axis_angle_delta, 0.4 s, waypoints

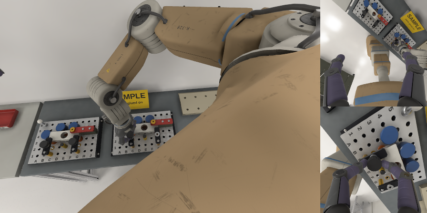R 300 -127 97, 0 -1 -100, 29 -96 1, 26, tips 0 -20 146, 0 22 146. L 402 77 527, 0 0 -100, 0 -100 0, 126, tips 0 75 146, 0 -74 147. Base. Head -49 60. Camera 60 -51 723, 33 -37 -87, -75 -66 0

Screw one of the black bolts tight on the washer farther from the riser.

right position: 0.0 0.0 -0.7; gripper: 1.1; thumb: 0.0 1.1 -0.3; index: 0.0 -1.6 -0.6
left rotation: -0.55 -0.83 0.09 0.1
